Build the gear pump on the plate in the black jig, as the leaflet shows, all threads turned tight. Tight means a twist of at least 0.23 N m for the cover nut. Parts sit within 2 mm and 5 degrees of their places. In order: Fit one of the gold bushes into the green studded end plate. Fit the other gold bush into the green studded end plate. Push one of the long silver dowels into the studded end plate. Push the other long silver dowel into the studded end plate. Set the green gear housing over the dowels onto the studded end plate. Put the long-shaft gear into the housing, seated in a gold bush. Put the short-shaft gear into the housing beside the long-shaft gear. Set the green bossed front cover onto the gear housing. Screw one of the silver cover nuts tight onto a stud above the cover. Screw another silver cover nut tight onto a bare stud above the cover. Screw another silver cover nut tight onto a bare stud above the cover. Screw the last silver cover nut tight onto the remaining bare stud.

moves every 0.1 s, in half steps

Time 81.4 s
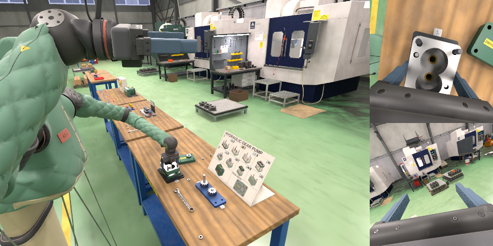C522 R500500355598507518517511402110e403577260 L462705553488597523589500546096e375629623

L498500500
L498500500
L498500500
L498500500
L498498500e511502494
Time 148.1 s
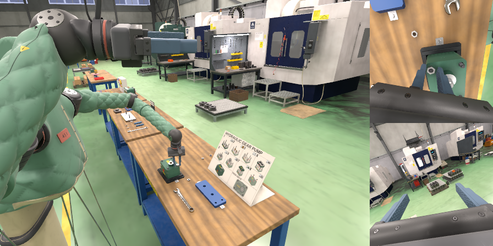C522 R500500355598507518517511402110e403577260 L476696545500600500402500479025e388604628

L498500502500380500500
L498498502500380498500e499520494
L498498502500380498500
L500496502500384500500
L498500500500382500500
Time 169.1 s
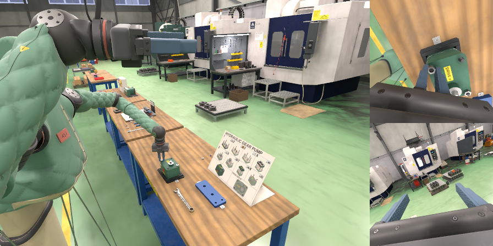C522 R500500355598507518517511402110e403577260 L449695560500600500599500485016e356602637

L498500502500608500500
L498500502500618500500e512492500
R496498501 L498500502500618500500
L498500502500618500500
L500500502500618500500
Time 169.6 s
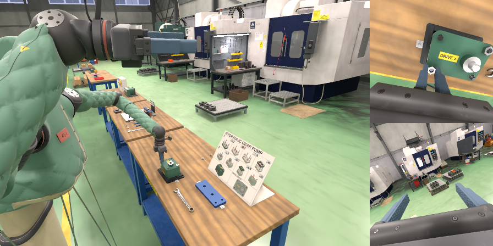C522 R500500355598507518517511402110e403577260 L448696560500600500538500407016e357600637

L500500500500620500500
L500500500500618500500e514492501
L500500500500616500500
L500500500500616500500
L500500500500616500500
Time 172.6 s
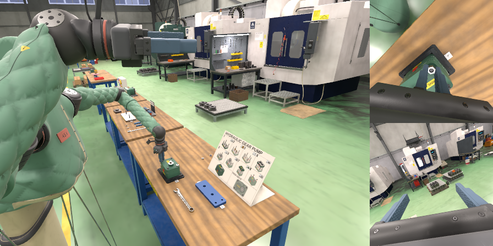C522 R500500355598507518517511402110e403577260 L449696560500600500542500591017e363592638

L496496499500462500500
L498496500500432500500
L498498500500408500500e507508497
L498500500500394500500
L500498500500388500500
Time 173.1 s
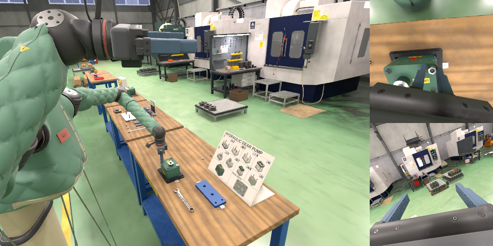C522 R500500355598507518517511402110e403577260 L449696559500600500482500598025e362593638

L498498502500388500500
L496498501500386500500
L498498502500388500500e504506499
L498498500500388500500
L500496500500386498500
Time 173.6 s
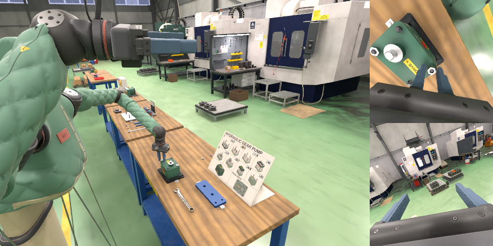C522 R500500355598507518517511402110e404578260 L449696559500600500404500527025e361595638

L498498500500386498500
L498498502500388500500
L498498502500386500500
L496498499500386500500e505508497
L496498499500388500500
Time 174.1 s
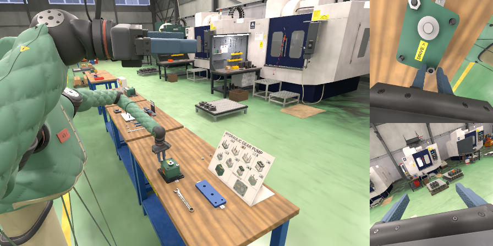C522 R500500355598507518517511402110e403577260 L449696559500600500419500441025e359597638

L498498500500386500500
L498500502500386500500
L498498500500388498500
L498498500500388498500e503512496
L498498500500388500500
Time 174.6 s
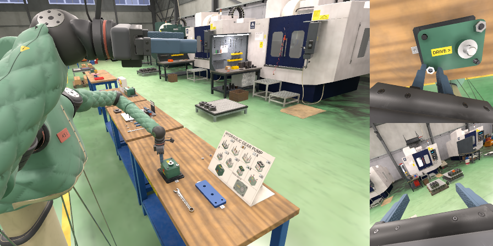C522 R500500355598507518517511402110e403577260 L449696559500600500519500402025e358599637

L500498502500386500500
L498498502500388500500e503510496
L498498502500386500500
L498498500500388500500
L498498500500390500500
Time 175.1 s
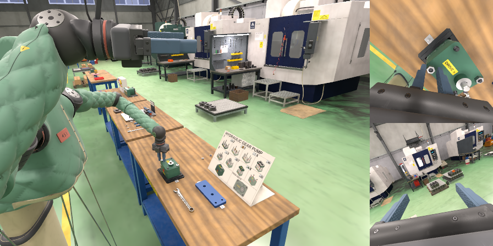C522 R500500355598507518517511402110e403577260 L449696559500600500593500463025e357602637

L498498500500392500500
L498498502500424500500e505508497
L498498502500468500500
hold
L498498500
L498498500500500500488
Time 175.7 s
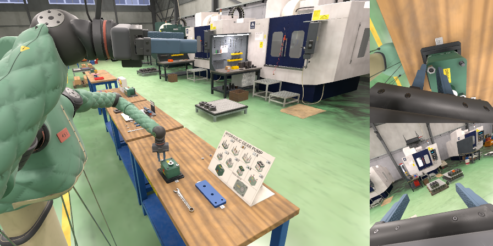C522 R500500355598507518517511402110e403577260 L449696560500600500600500507025e356603637

hold
hold
hold
L498498500500502498500
L498498500500526498500
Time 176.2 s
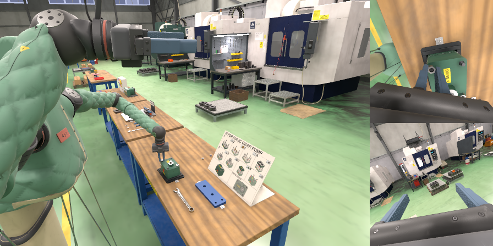C522 R500500355598507518517511402110e403577260 L449696559500600500600500507017e356603637

L498498502500560500500
L498498502500588500500
L498498502500606500500
L500498500500616500500e514492501
L500498500500618500500
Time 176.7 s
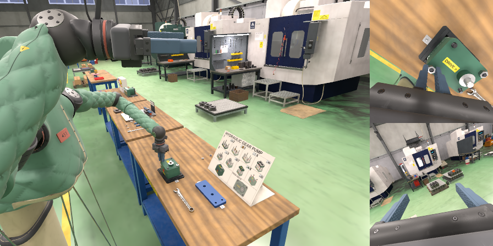C522 R500500355598507518517511402110e403577260 L448696560500600500576500435017e357601637

L500498500500618498500
L500498500500620498500
L500498500500620500500
L500498498500620500500e516492499
L500498498498616500500
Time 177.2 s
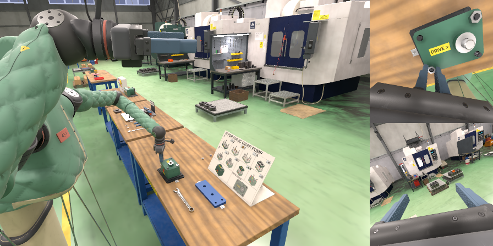C522 R500500355598507518517511402110e403577260 L448696560499600501481500402017e358599637

L500498498498618500500
L501498496498618498500
L501498496498620498500
L501498496498618500500e516492499
L499498496498616500500
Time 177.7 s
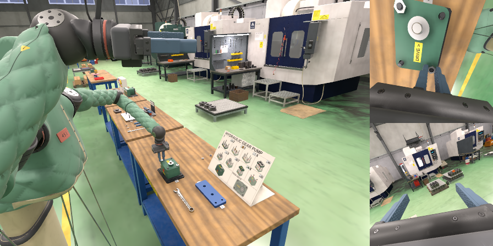C522 R500500356598507518517511402110e403577260 L448696560500600500405500469017e360596638

L499498496498616500500
L499498496500618500500
L499498496500618500500
L497498495498616500500e515492499
L497498495498618500500
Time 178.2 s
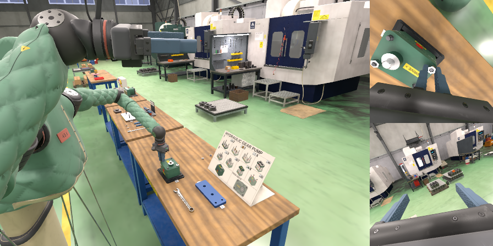C522 R500500355598507518517511402110e403577260 L449696560500600501425500566017e361594638

L497498495500618502500
L497498495500620502500
L496498497500616500500
L496498497498618500500e515490499
L496498497500584500500
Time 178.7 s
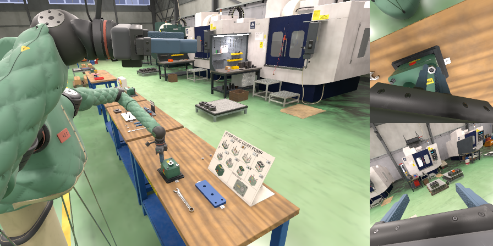C522 R500500355598507518517511402110e403577260 L449696560500600500521500598017e363592638

L496498499500540500500
hold
hold
L496496499500496502510
L496496499500488502508
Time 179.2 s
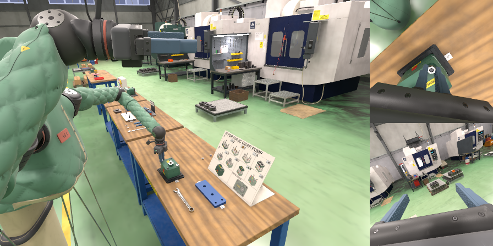C522 R500500355598507518517511402110e403577260 L449696560500600500537500593017e363591638

L494496499500460500500
L496496499500430500500
L498498500500406500500
L500498500498394500500
L498500502500390500500
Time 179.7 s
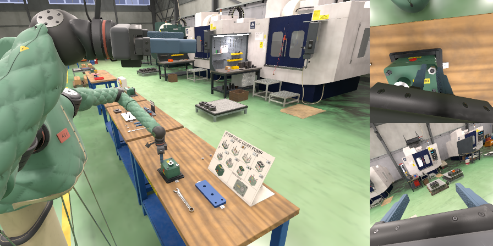C522 R500500355598507518517511402110e403577260 L449696559500600500475500597025e362593638

L498498502500388500500e505508497
L498498502500388500500
L498498502500388498500
L496498499500388500500
L498496500500388500500
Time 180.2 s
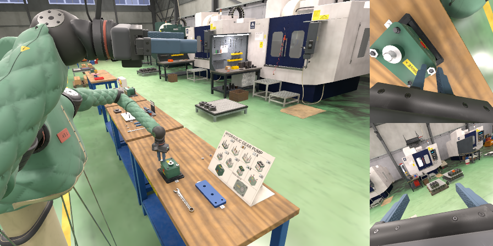C522 R500500355598507518517511402110e403577260 L449696560500600500405500530025e360595638

L498498500500386500500e505510497
L500498500500386498500
L498498500500388500500
L496500501500388500500
L498498502500388500500e502508498
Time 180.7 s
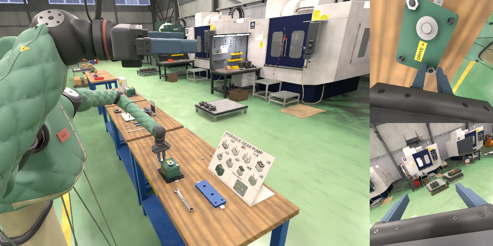C522 R500500355598507518517511402110e403577260 L449696559500600500424500435025e359597638

L498498502500386500500
L498498500500388500500
L498498500500388500500
L498498500500388498500
L498498500500386498500e505508497
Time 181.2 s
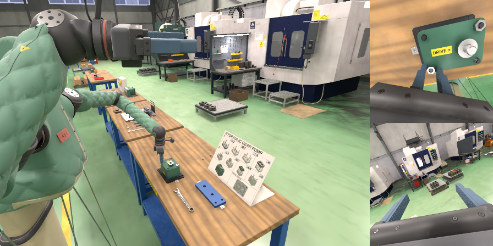C522 R500500355598507518517511402110e403577260 L449696560500600500515500401025e358600637

L498498500500386500500
L500496502500388500500
L498498502500388500500
L496498499500390500500
L498498500500386500500
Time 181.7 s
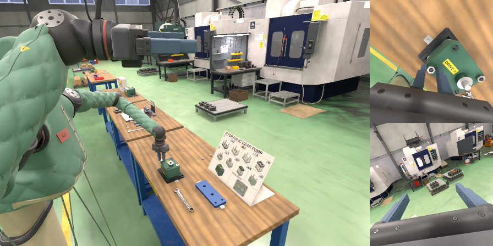C522 R500500355598507518517511402110e403577260 L449696559500600500592500460025e356602637

L498498502500388500500e503512496
L498498502500424500500
L500498500500468500500
hold
hold
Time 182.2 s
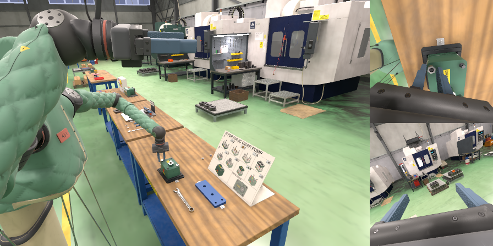C522 R500500355598507518517511402110e403577260 L449696559500600500599500514025e356603637

L498496502500500500488
hold
hold
hold
L498498500500502500500
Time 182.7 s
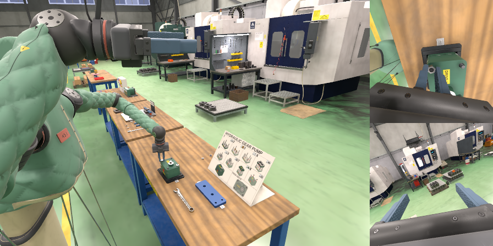C522 R500500355598507518517511402110e403577260 L449696560500600500599500514017e356603637

L498498502500526500500
L498498502500556500500
L498498502500586500500
L498498502500604500500e512492500
L498498502500614498500
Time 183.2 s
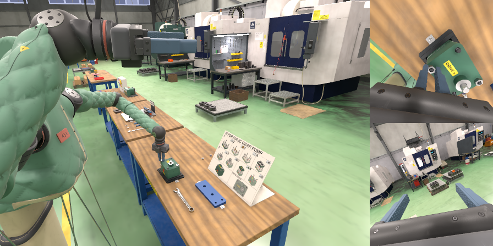C522 R500500355598507518517511402110e403577260 L448696560500600500587500450017e357602637

L498498502500616498500
L500498502500616500500
L500498502500616500500
L500498500500616500500e516494499
L500498500500616500500
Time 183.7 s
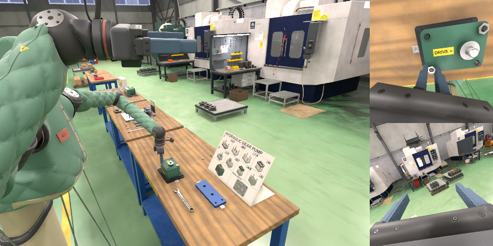C522 R500500355598507518517511402110e403577260 L448696560499600500501500400016e358599637

L500498500500618500500
L500498500498616498500
L500498500498614500500e512490500
L498498500498616500500
L498498498500618500500
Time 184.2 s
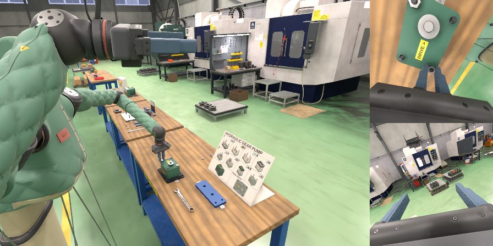C522 R500500355598507518517511402110e403577260 L448696560500600500413500450016e359597638

L498498498500614500500
L498498498498614500500
L498498498498616500500e515492499
L498498498498618500500
L496498497500616500500
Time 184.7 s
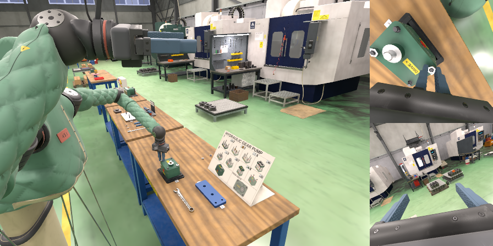C522 R500500355598507518517511402110e403577260 L449696560500600500413500549016e361594638

L496498497500616500500
L496498497500618500500
L496498499500616500500e513494499
L496498499500616502500
L496498499500616502500
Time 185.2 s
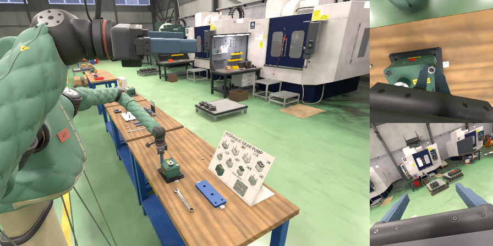C522 R500500355598507518517511402110e403577260 L449696560500600500499500600016e362593638

L496498499500616500500
L496498499500578500500e515492499
L496498499500534500500
hold
hold
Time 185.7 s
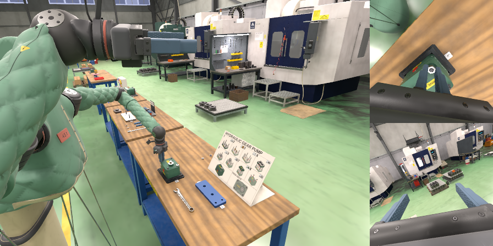C522 R500500355598507518517511402110e403577260 L449696560500600500544500590016e363591638

L496498501500496500510
L496498501500486500509
L496498501500460500500
L498498500500432500500
L498498500500408500500
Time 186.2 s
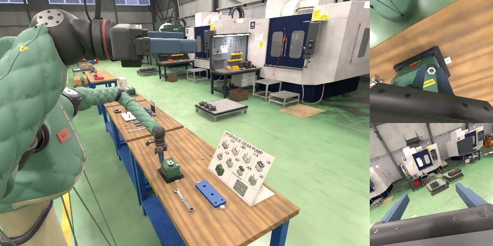C522 R500500355598507518517511402110e403577260 L448696560500600500511500599025e362592638

L498498500500394500500
L498500502500388500500
L498498502500390500500e507506497
L498498500500386500500
L500496500500388498500
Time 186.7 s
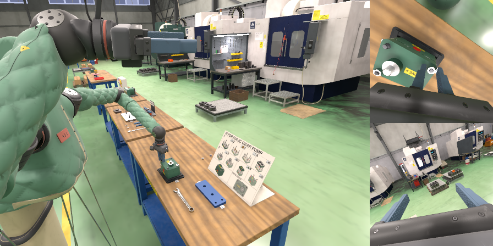C522 R500500355598507518517511402110e403577260 L449696560500600500422500563025e362594638

L498498500500386500500
L496498501498386500500
L498498500498386498500
L498500502500386498500
L498498500500388500500e507508497
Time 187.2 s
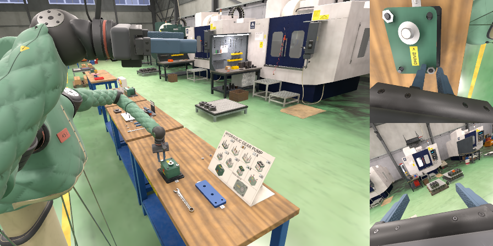C522 R500500355598507518517511402110e403577260 L448696560500600500403500477025e359597638

L498498500500386500500
L498498500500386500500
L498498502500388500500
L498498502500386500500
L498498502500388500500e505510497
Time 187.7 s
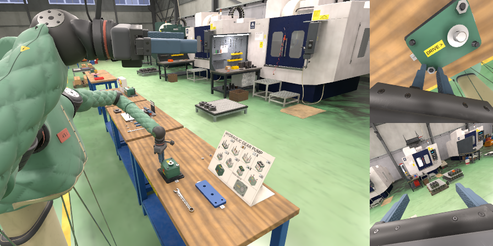C522 R500500355598507518517511402110e403577260 L448696560500600500479500402025e358599638

L498498500500386500500
L498498500500388500500
L498498500500388500500
L498498500500386500500
L498498500500390500500e503510496
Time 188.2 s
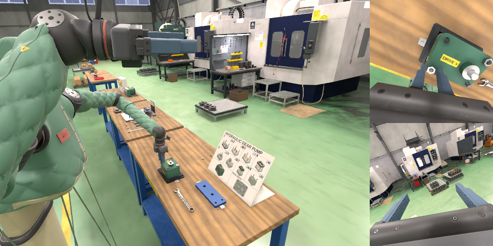C522 R500500355598507518517511402110e403577260 L448696560500600500571500430025e357601637

L498498502500388500500
L498498502500386500500
L496500499500392500500
L498496500500424500500
hold
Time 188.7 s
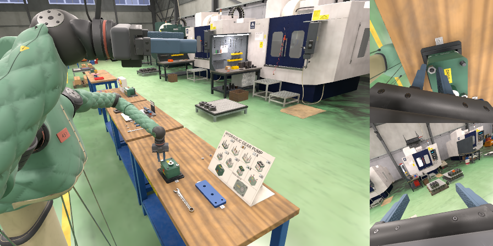C522 R500500355598507518517511402110e403577260 L448696560500600499600500507025e355603637

L500498502500494500500
hold
L498498500500500500488
hold
hold
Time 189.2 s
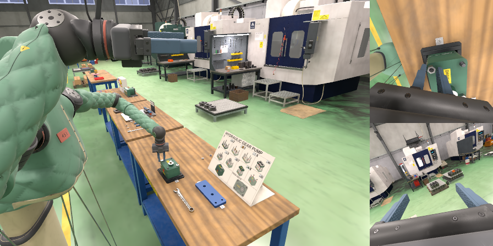C522 R500500355598507518517511402110e403577260 L449696560500600500600500507017e356603637

L498498502
L498498502500502498500
L498498502500526498500
L498498502500560500500e515496499
L498498502500590500500
